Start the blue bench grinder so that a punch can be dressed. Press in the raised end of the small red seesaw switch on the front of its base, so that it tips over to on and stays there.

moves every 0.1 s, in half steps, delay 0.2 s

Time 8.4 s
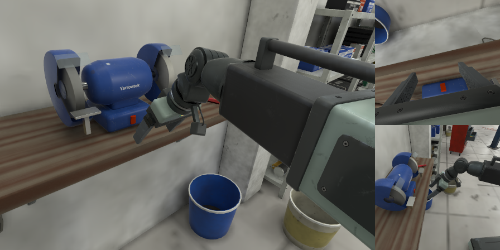C529 R487581381459579545427500432110e526528329

hold
hold
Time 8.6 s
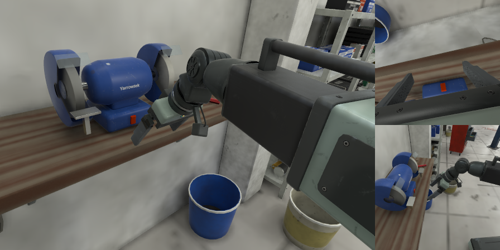C529 R487581382459579545427500432110e526528330

hold
hold
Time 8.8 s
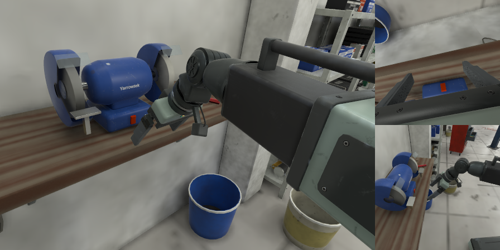C529 R486581381459579545427500432110e526528330

hold
hold
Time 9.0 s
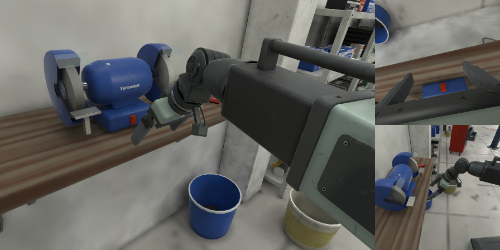C529 R486581381459579545427500432110e526528330

hold
hold
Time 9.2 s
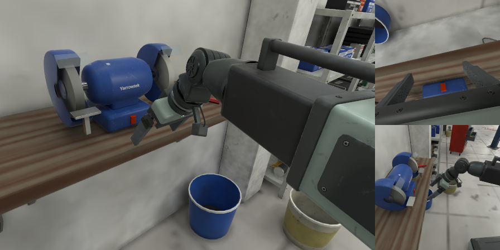C529 R486581381459579544427500432110e526528330

hold
hold
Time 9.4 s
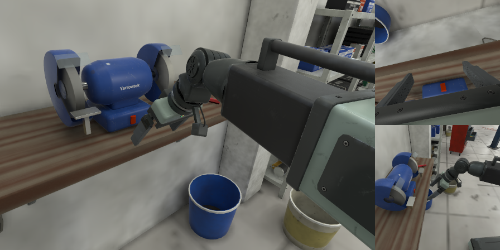C529 R486581381459579544427500432110e526528330

hold
hold
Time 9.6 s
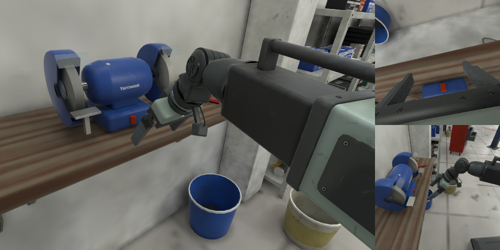C529 R486581381459579544427500432110e526528330

hold
hold
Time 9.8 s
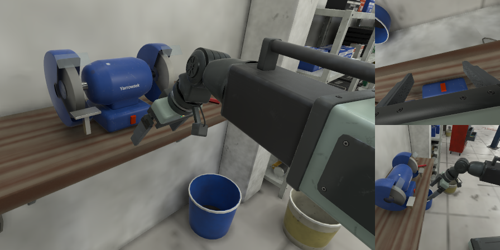C529 R486581381459579544427500432110e526528330

hold
hold
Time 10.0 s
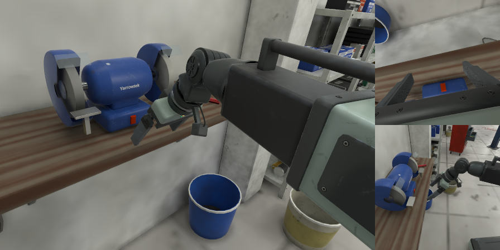C529 R486581381459579544427500432110e526528330

hold
hold
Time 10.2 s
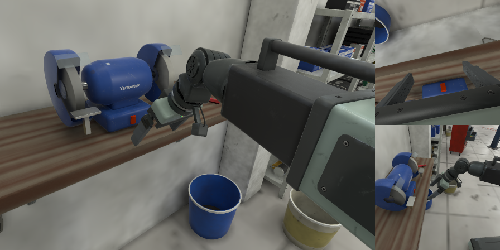C529 R486581381459579545427500432110e526528330

hold
hold
